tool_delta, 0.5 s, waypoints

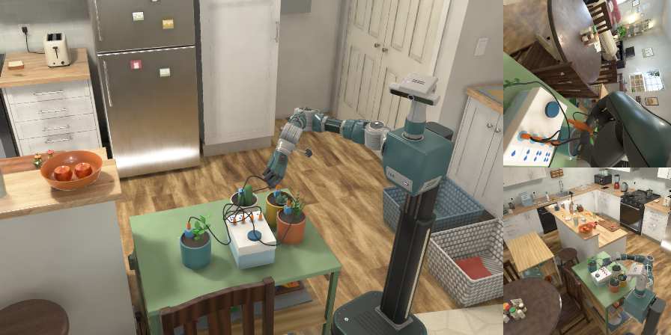R 82 1063 1545, -53 85 0, 1 0 -100, 1, tips 19 35 106, 19 56 108, 6 45 63, -10 43 55, -22 42 50. Base. Camera 1374, 1 54 84, 100 -2 0

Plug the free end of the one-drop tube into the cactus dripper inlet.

R501496496500499500499t502515491i503488494m500499499r500500500l501500500 B480416516
